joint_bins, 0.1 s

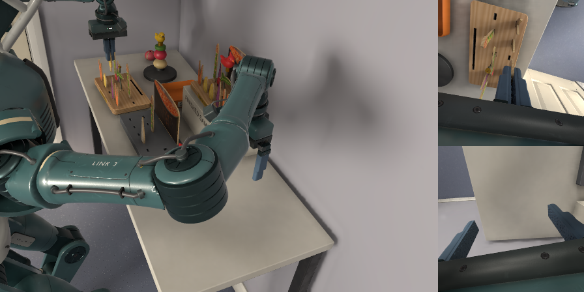R joints 121 54 -110 96 -72 93 -141, 468 -293 240, 0 0 -100, 0 100 0, 110. L joints 118 69 -113 99 -80 92 -67, 438 389 183, 0 0 -100, -100 8 0, 3. Torso joints 354. Base. Camera 15 -776 783, 49 61 -62, 82 -56 10

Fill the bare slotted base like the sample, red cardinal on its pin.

128 128 128 128 128 128 128 255 121 131 126 126 124 120 123 0 128 128 128 128
